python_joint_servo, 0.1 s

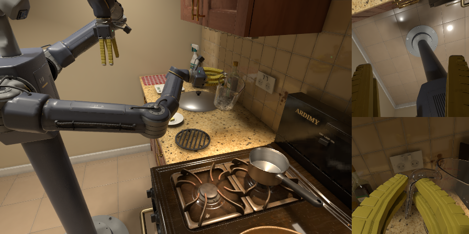R joints 77 10 -76 79 18 -86 -58, 873 0 287, 99 -8 -8, -10 -95 -29, 7. L joints 115 29 -72 124 -98 126 -133, 354 91 385, 0 0 -100, -19 -98 0, 110. Camera 392 -870 623, 23 83 -50, 96 -27 -2
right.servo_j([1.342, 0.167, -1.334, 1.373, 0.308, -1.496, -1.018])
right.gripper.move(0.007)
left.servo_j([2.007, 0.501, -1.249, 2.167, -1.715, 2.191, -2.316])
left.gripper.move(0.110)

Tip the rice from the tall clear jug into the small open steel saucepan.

right.servo_j([1.332, 0.271, -1.262, 1.484, 0.339, -1.484, -0.970])
right.gripper.move(0.001)
left.servo_j([2.008, 0.500, -1.249, 2.167, -1.714, 2.191, -2.316])
